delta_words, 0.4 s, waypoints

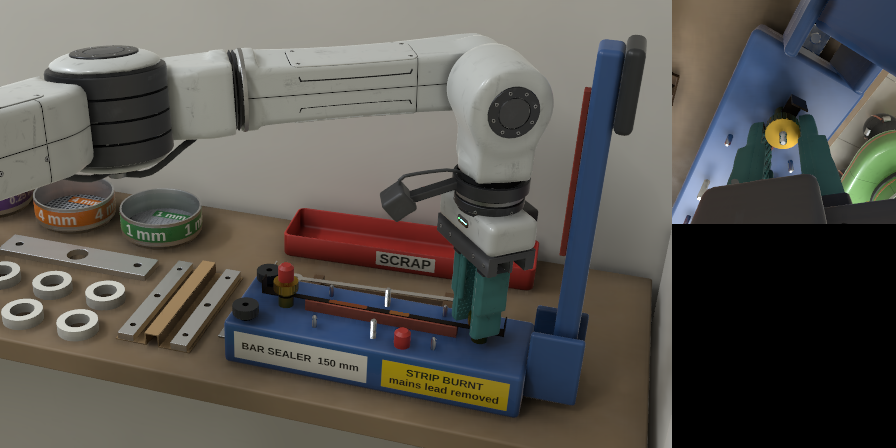R 149 538 814, 0 100 0, 39 0 -92, 24. Camera 618, 1 48 88, 100 -3 0

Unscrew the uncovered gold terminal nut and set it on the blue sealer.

R away 6 cw 55 open 14
